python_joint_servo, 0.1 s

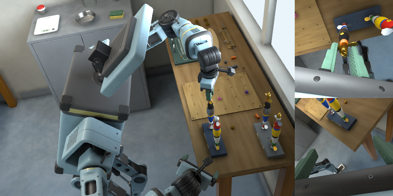R joints 66 87 -40 123 126 -53 -27, 418 -276 1071, 27 75 -60, 83 -50 -26, 110. L joints 133 17 -96 88 110 -92 48, 489 48 1103, 0 1 -100, -37 -93 -1, 25. Torso joints 445. Base. Camera 392 -972 2126, -12 71 -70, 99 1 -15
right.servo_j([1.153, 1.513, -0.694, 2.140, 2.191, -0.934, -0.477])
right.gripper.move(0.110)
left.servo_j([2.325, 0.303, -1.683, 1.538, 1.920, -1.599, 0.838])
left.gripper.move(0.025)
torso.move(0.445)
base.move(0.000, 0.000, 0.000)

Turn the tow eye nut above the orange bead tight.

right.servo_j([1.157, 1.515, -0.690, 2.143, 2.193, -0.935, -0.474])
left.servo_j([2.378, 0.303, -1.741, 1.546, 1.964, -1.552, 1.279])
torso.move(0.444)
